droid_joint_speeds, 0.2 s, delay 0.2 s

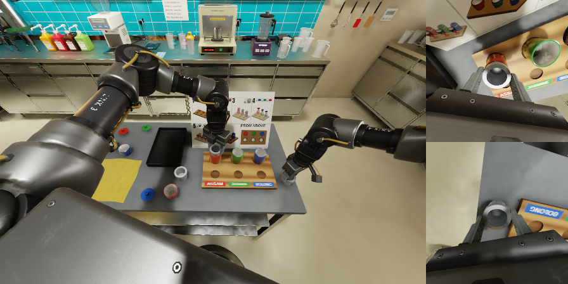R joints 91 20 -116 89 -64 1 113, 545 -182 53, 0 0 -100, -71 70 0, 56. L joints 97 19 -115 92 -67 7 148, 541 164 105, -1 0 -100, -26 -97 1, 57. Torso joints 841. Base. Head 20 49. Camera 124 27 654, 62 23 -75, 34 -94 0

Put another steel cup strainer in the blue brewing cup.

[0.00, 0.00, 0.00, 0.00, 0.00, 0.00, 0.00, 0.52, -0.04, -0.01, -0.01, -0.03, 0.02, -0.03, -0.02, 0.52, 0.000, 0.000, 0.000, 0.00, 0.00, 0.00]
